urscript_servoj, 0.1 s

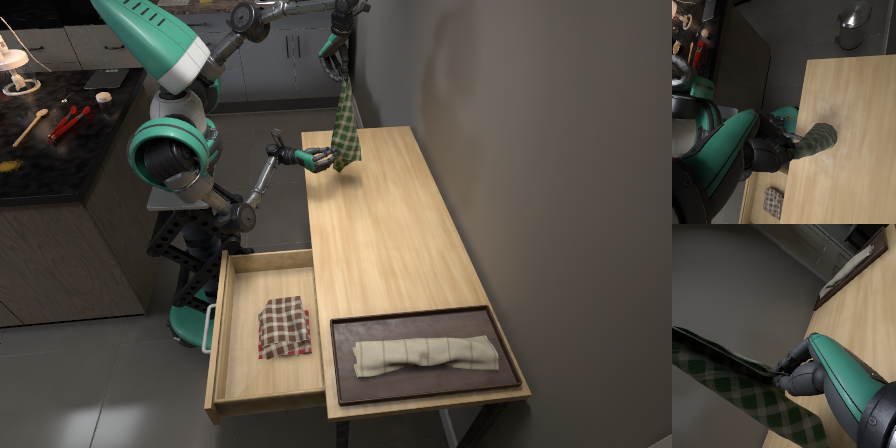R joints 27 -2 -68 88 106 93 -5, 491 58 1037, 97 22 12, 22 -97 -1, 0, tips 15 37 126, 23 52 126, 5 52 126, -12 47 122, -27 49 109. L joints 136 4 -128 44 140 -115 163, 527 91 1296, 25 -33 -91, 65 -65 41, 0, tips 18 -41 125, 25 -50 126, 4 -46 125, -12 -46 122, -28 -49 109. Torso joints 316. Base. Camera 354 -1139 1863, 9 71 -70, 99 -12 0
servoj([0.4731, -0.0272, -1.1790, 1.5441, 1.8461, 1.6178, -0.0803]) # right
rq_move(255) # right
set_thumb([0.015, 0.037, 0.126]) # right
set_index([0.023, 0.052, 0.126]) # right
set_middle([0.005, 0.052, 0.126]) # right
set_ring([-0.012, 0.047, 0.122]) # right
set_little([-0.027, 0.049, 0.109]) # right
servoj([2.3789, 0.0765, -2.2257, 0.7658, 2.4503, -2.0149, 2.8504]) # left
rq_move(255) # left
set_thumb([0.018, -0.041, 0.125]) # left
set_index([0.025, -0.050, 0.126]) # left
set_middle([0.004, -0.046, 0.125]) # left
set_ring([-0.012, -0.046, 0.122]) # left
set_little([-0.028, -0.049, 0.109]) # left
set_torso([0.316])
set_base([0.000, 0.000, 0.0000])

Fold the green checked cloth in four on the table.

servoj([0.4686, 0.0231, -1.1775, 1.5951, 1.8640, 1.5739, -0.0776]) # right
set_thumb([0.018, 0.069, 0.112]) # right
set_index([0.020, 0.034, 0.118]) # right
set_middle([0.005, 0.043, 0.122]) # right
servoj([2.3852, 0.0716, -2.2260, 0.7790, 2.4261, -2.0077, 2.8168]) # left
set_thumb([0.018, -0.068, 0.112]) # left
set_index([0.020, -0.036, 0.120]) # left
set_middle([0.005, -0.040, 0.121]) # left
set_base([0.000, 0.000, -0.0004])
